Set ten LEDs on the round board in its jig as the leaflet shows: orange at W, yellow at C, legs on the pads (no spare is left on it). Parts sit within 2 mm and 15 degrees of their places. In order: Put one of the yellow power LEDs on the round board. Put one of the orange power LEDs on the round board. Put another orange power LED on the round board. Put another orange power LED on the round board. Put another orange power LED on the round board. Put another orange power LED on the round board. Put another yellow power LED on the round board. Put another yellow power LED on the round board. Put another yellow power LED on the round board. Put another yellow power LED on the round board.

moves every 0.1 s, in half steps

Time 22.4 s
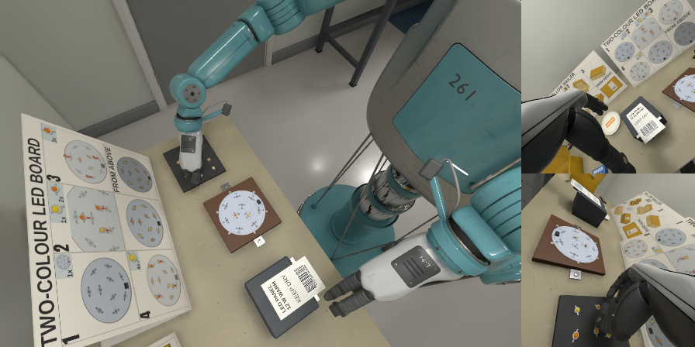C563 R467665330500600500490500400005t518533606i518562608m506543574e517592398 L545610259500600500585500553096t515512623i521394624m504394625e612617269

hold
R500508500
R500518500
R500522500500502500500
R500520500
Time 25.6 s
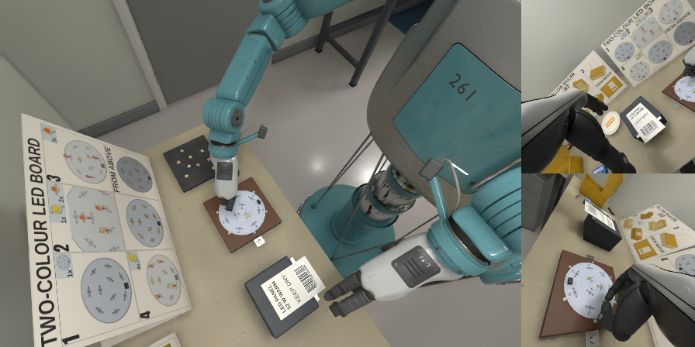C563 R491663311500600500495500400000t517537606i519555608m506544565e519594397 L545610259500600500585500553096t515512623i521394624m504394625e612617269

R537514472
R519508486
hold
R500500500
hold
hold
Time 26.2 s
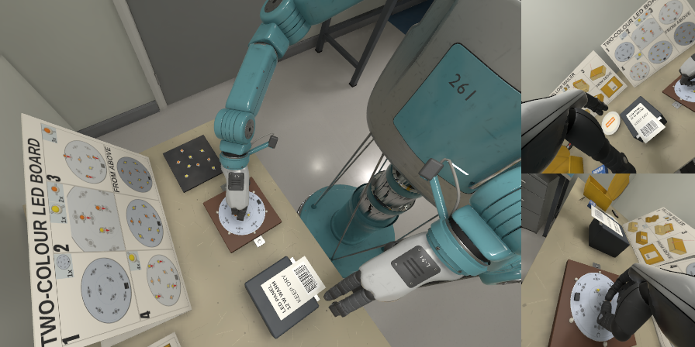C563 R496665307500600500497500400000t517537606i519555608m506544565e520596395 L545610259500600500585500553096t515512623i521394624m504394625e612617269

R501504503498504499500
R501508506498508499500
R500508507500510500500t501503499m500501500
R500508507500510500500
R500510504500508500500
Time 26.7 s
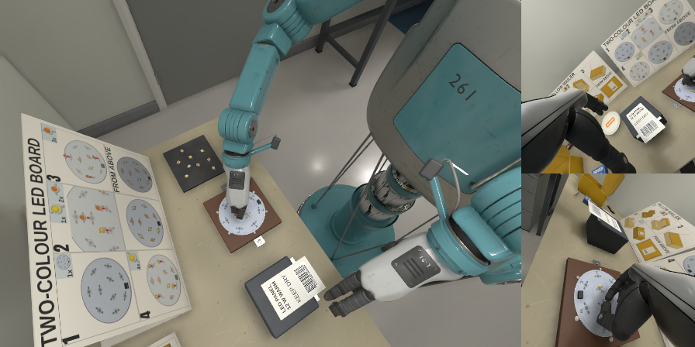C563 R496667309500600500489500401000t518537606i519555608m506544565e522597396 L545610259500600500585500553096t515512623i521394624m504394625e612617269

R499514502
R500512500
R502510501
hold
R500502500
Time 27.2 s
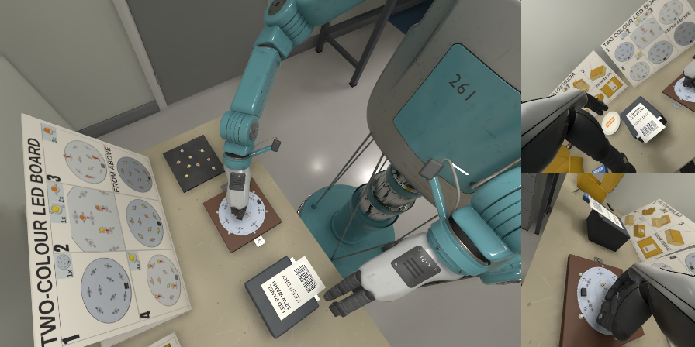C563 R496669309500600500489500401000t518537606i519555608m506544565e522598396 L545610259500600500585500553096t515512623i521394624m504394625e612617269

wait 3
Rt500501500i500499500
Rt500499500i500501500
Rt500498500i500502500
Rt500497500i500503500
Rt500496500i499505500m500499503
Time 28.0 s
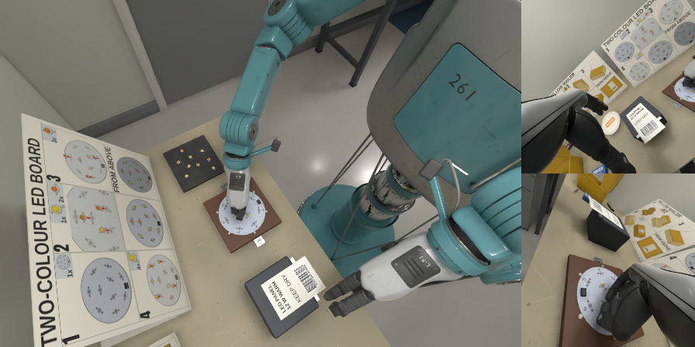C563 R496669309500600500489500401000t518535606i519557608m506545565e522598396 L545610259500600500585500553096t515512623i521394624m504394625e612617269

Rt500498500m500500506
Ri499503500m500500506
Rm500500505
R500492500m500499504
R499484502
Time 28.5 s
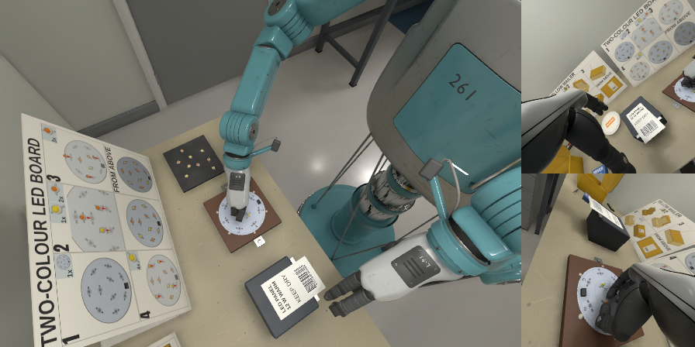C563 R496669309500600500489500401004t518533606i518561608m506544572e522598396 L545610259500600500585500553096t515512623i521394624m504394625e612617269

R489478510500502500500m500500502
R478476519500504500500
R464474534500508500500
R452476545500512500500
R440486557500512500500
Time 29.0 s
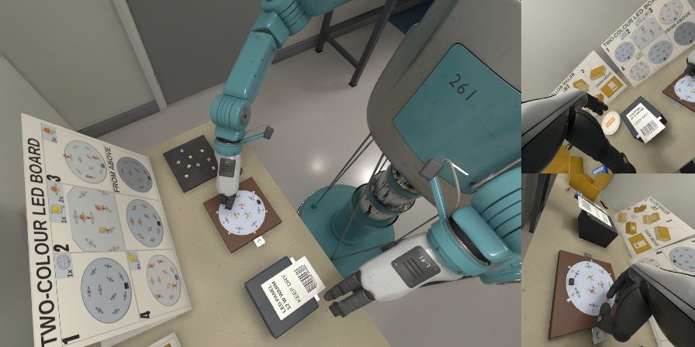C563 R489662316500600500483500401004t518533606i518561608m507543574e521594402 L545610259500600500585500553096t515512623i521394624m504394625e612617269

R433496564501512498500
R428500568500512500500
R429500566500512500500
R437506562500512500500
R446510551500512500500
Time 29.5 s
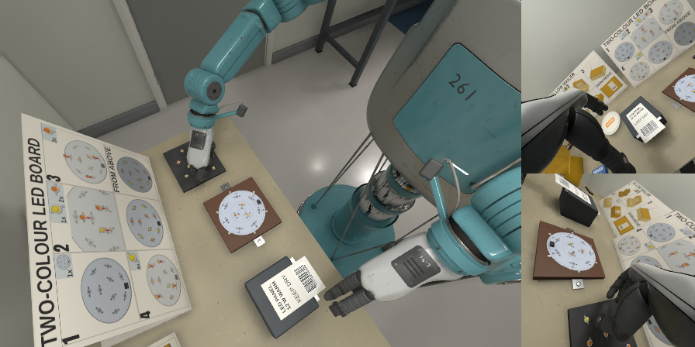C563 R471662332500600500472500404004t518533606i518561608m507543574e519590407 L545610259500600500585500553096t515512623i521394624m504394625e612617269

R458514540502510501500
R470514528502508501500
R484508514
hold
R500500500
hold
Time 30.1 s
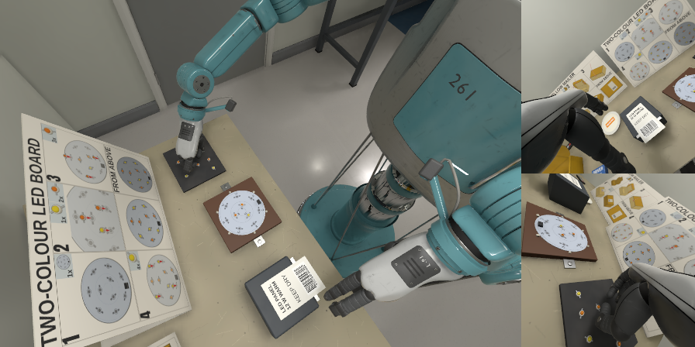C563 R464665339500600500467500406004t518533606i518561608m507543574e519590406 L545610259500600500585500553096t515512623i521394624m504394625e612617269

hold
R500508500500502500500
R500518500
R500522500500504500500
R500522500500504500500
R500520500
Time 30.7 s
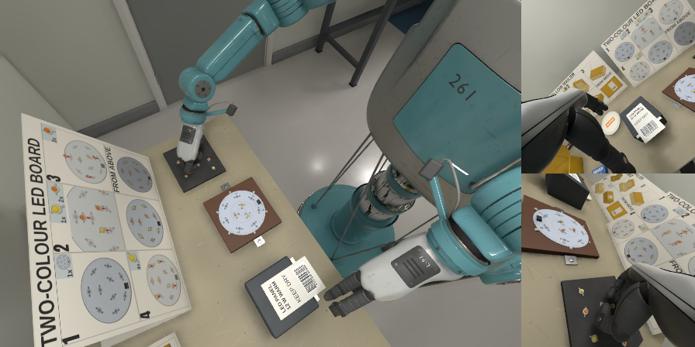C563 R464669339500600500465500406004t518533606i518561608m507543574e520592404 L545610259500600500585500553096t515512623i521394624m504394625e612617269

R500518500
R500512500
R502506501
R502502501
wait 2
Rt500505500i501495500
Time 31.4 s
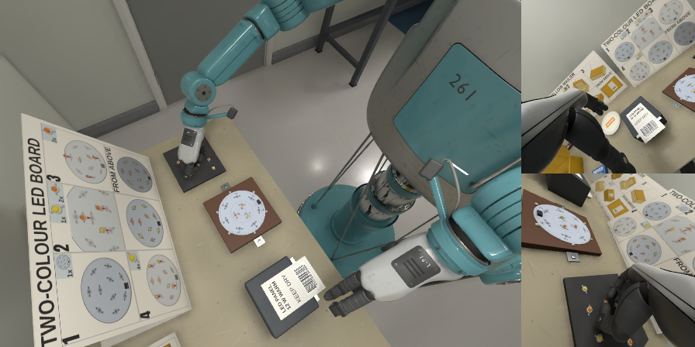C563 R464671339500600500464500407004t518533606i518561608m507543574e521593403 L545610259500600500585500553096t515512623i521394624m504394625e612617269

hold
hold
Ri500496500
Ri500496500
Rt500497500i500499500
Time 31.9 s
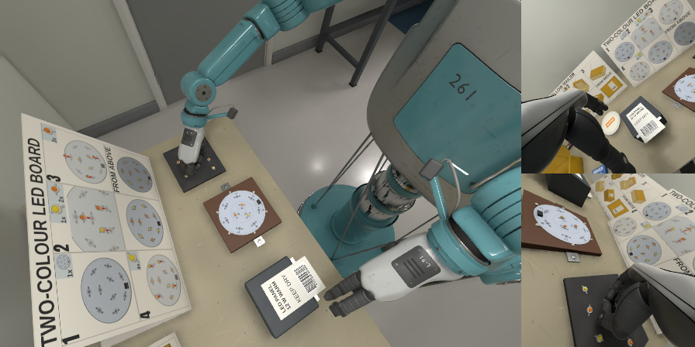C563 R465671339500600500464500407000t518537607i519555608m507543574e521593403 L545610259500600500585500553096t515512623i521394624m504394625e612617269

Rt500500498i500499498m500500498
Rt500501498i500499498m500500497
R500498500t500504499i500497499m500500497
R500488500m500500497
R506480494m500500497
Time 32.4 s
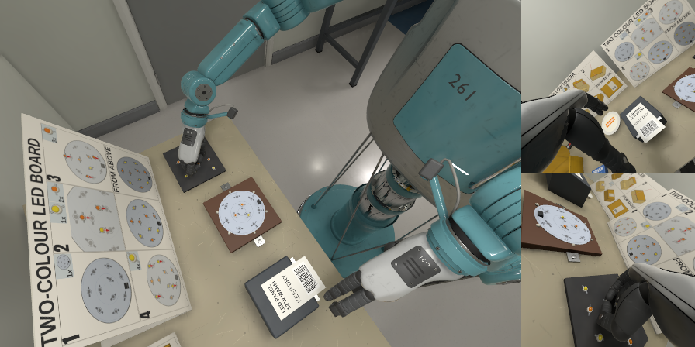C563 R465670339500600500465500406000t517537606i519555607m507544571e520593404 L545610259500600500585500553096t515512623i521394624m504394625e612617269

R518476487500498500500i501496499m500500497
R535474475500494500500m500500497
R548472466500490500500i501496498m500500497
R564476455498490499500e500490514
R576480449498490499500m500501498
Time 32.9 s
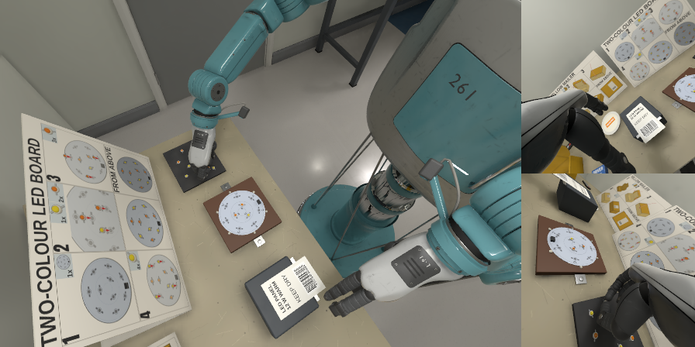C563 R475664332500600500470500405000t517536607i519554608m507544566e521590408 L545610259500600500585500553096t515512623i521394624m504394625e612617269

R582484443500488500500
R585494441500488500500
R580504445500490500500
R571510453500490500500
R558512461498490499500
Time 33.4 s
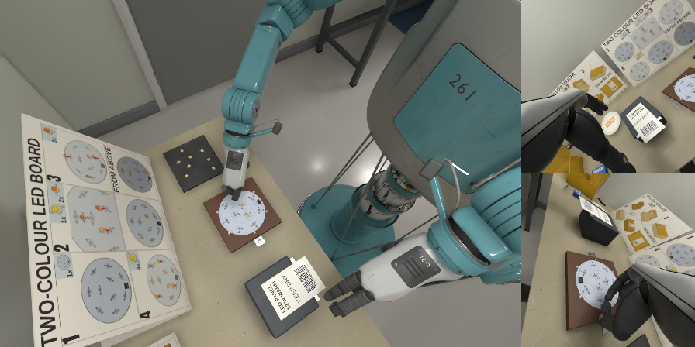C563 R496663318499600500479500402000t517536607i519554608m507545565e523594406 L545610259500600500585500553096t515512623i521394624m504394625e612617269

R543514470499492497500
R526512481501494498500
R512506493
hold
hold
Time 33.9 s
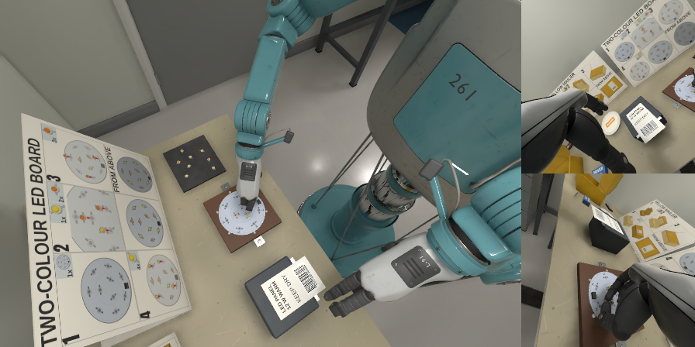C563 R502665313500600500484500401000t517536607i519554608m507545565e524597403 L545610259500600500585500553096t515512623i521394624m504394625e612617269

hold
R498506499500506500500
R500512500500512500500
R500516500
R500516500
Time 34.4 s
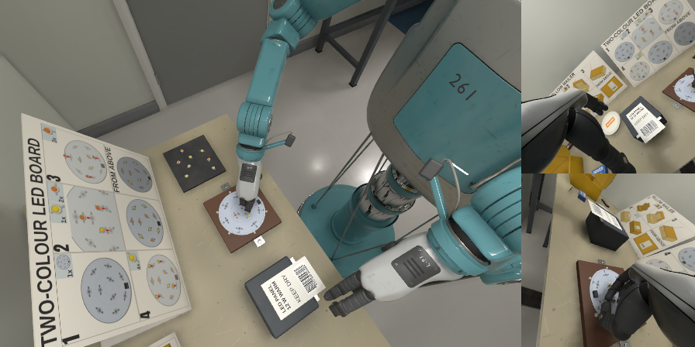C563 R502667313500600500479500402000t517536607i519554608m507545565e526598403 L545610259500600500585500553096t515512623i521394624m504394625e612617269

R500514500
R502510501
hold
hold
R498500499
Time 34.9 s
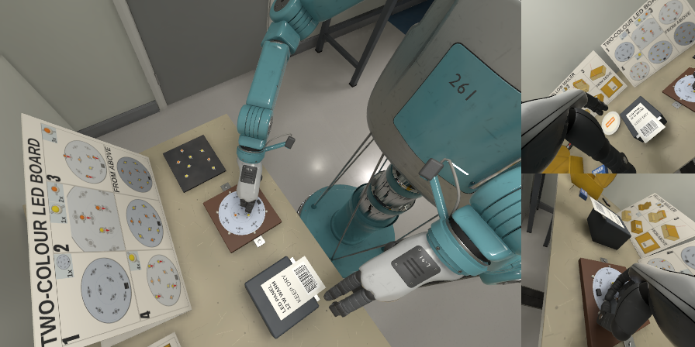C563 R502669313500600500479500402000t517536607i519554608m507545565e526599402 L545610259500600500585500553096t515512623i521394624m504394625e612617269

hold
hold
hold
Rt500502499i500498499
Rt500500499i500499500
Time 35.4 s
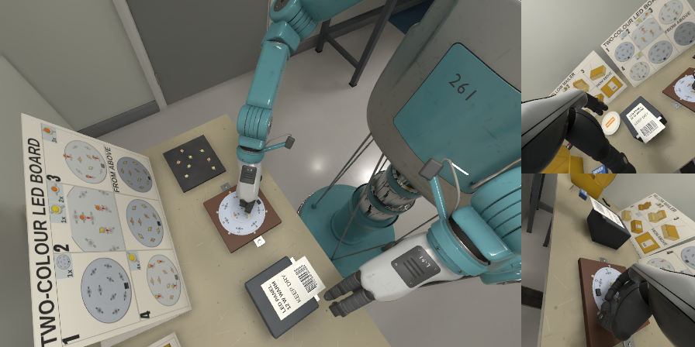C563 R502669313500600500479500402000t517536607i519554608m507545565e526599402 L545610259500600500585500553096t515512623i521394624m504394625e612617269

Rt500499500i500501500
Rt500498500i500502500
Rt500497500i500503500
Rt500496500i499506500m500499504
Rt500498500m500500506
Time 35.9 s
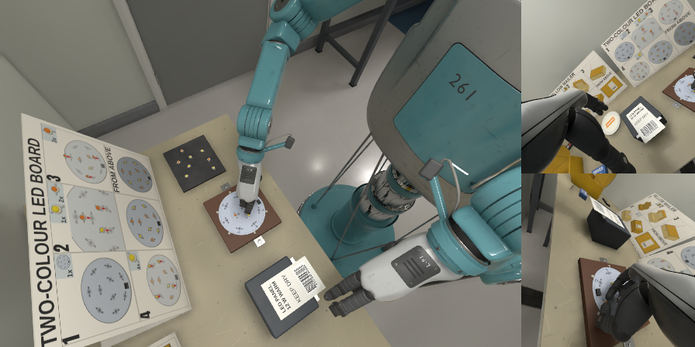C563 R502669313500600500479500402004t517533606i519559608m507544567e526599402 L545610259500600500585500553096t515512623i521394624m504394625e612617269

Rm500500506
R500496500m500500505
R500488500
R494480506499504502500
R482476513500506500500m499500501
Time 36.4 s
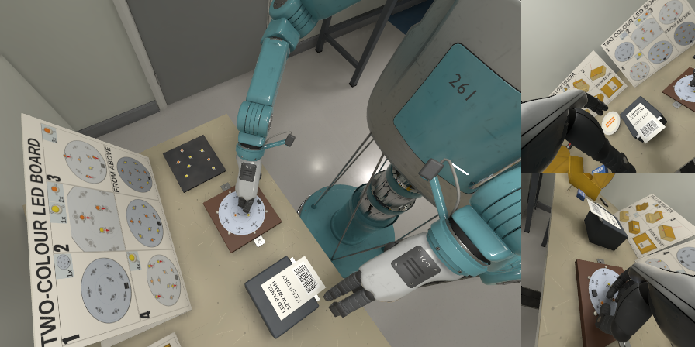C563 R501666314500600500477500403005t517533607i518561608m507544573e526598403 L545610259500600500585500553096t515512623i521394624m504394625e612617269

R471476524500510500500
R455476533500514500500m500500501
R443482542500516500500m500500501
R431490549500516500500
R425498554500516500500
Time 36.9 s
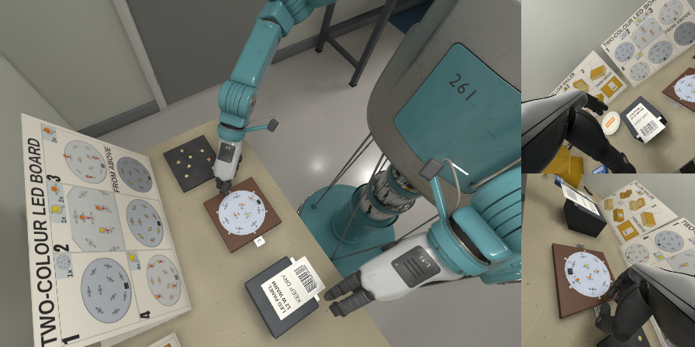C563 R487662324500600500465500406005t517533607i518561608m506544574e524593409 L545610259500600500585500553096t515512623i521394624m504394625e612617269

R423500558500516500500
R421500556500516500500
R422500555500516500500
R424500556500516500500
R423500558500518500500
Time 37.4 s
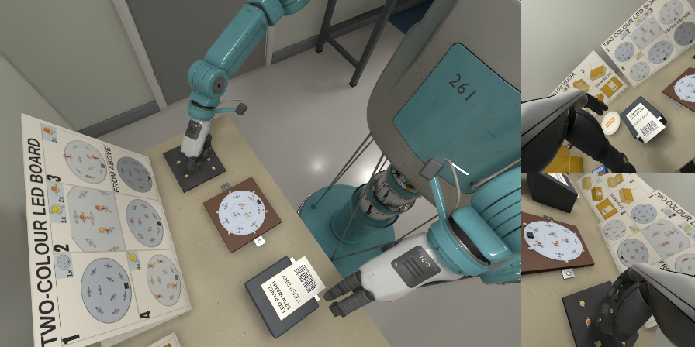C563 R466662339501600500451500413005t517533607i518561608m506544574e521589411 L545610259500600500585500553096t515512623i521394624m504394625e612617269

R428502554500518500500
R437508547502516501500
R450512537502514501500
R461514527501512503500
R477512518499508502500
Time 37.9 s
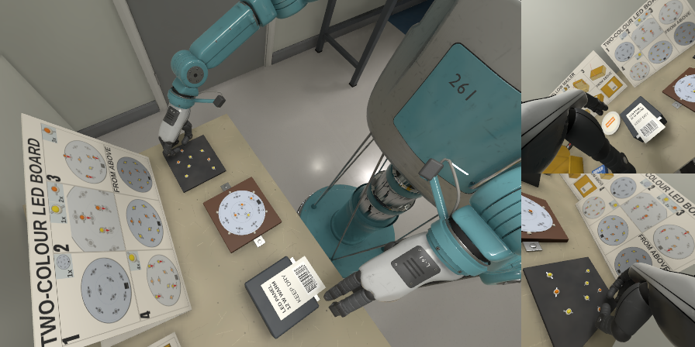C563 R452664350500600500440500420005t517533607i518561608m506544574e519589408 L545610259500600500585500553096t515512623i521394624m504394625e612617269

R490506508500504500500
hold
hold
hold
R500508500
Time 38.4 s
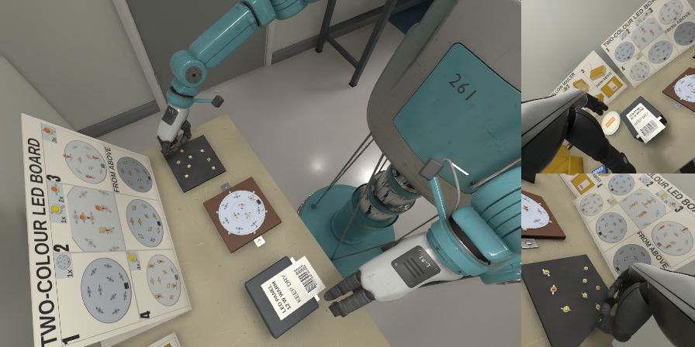C563 R452665350500600500439500420005t517533607i518561608m506544574e519589407 L545610259500600500585500553096t515512623i521394624m504394625e612617269

R500518500
R501522498500502500500
R501522498
R500520500
R499518502
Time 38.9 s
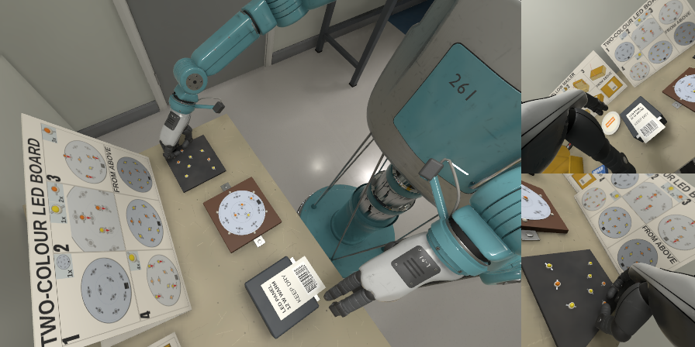C563 R452670350500600500439500421005t517533607i518561608m506544574e520591404 L545610259500600500585500553096t515512623i521394624m504394625e612617269

R500512500
hold
hold
Rt500503500i500498500
Rt500505500i500495500
hold
